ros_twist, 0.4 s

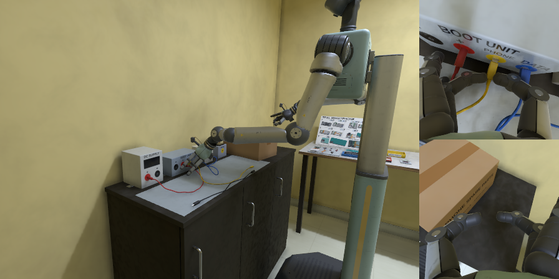R 486 -314 1061, 75 25 -61, 45 -87 21, 21, tips 0 -20 129, 23 102 129, 0 18 131, -23 103 129. L 652 393 896, 62 10 -78, 22 -97 5, 8, tips 0 15 130, 23 -78 145, 0 -10 130, -23 -78 145. Base. Camera -95 1273 1270, 58 -79 -20, -81 -59 1

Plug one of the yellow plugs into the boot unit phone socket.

right_twist: {linear: {x: -0.001, y: 0.000, z: 0.000}, angular: {x: 0.00, y: 0.00, z: 0.00}}
right_gripper: {position: 0.022}
right_thumb: {thumb_x: 0.000, thumb_y: 0.000, thumb_z: 0.000}
right_index: {index_x: 0.000, index_y: 0.000, index_z: 0.000}
right_middle: {middle_x: 0.000, middle_y: 0.000, middle_z: 0.000}
right_ring: {ring_x: 0.000, ring_y: 0.000, ring_z: 0.000}
left_twist: {linear: {x: 0.021, y: -0.001, z: 0.008}, angular: {x: 0.00, y: 0.00, z: 0.00}}
left_gripper: {position: 0.000}
left_thumb: {thumb_x: 0.000, thumb_y: 0.000, thumb_z: 0.000}
left_index: {index_x: 0.000, index_y: 0.000, index_z: 0.000}
left_middle: {middle_x: 0.000, middle_y: 0.000, middle_z: 0.000}
left_ring: {ring_x: 0.000, ring_y: 0.000, ring_z: 0.000}
cmd_vel: {linear: {x: 0.000, y: 0.000}, angular: {z: 0.000}}
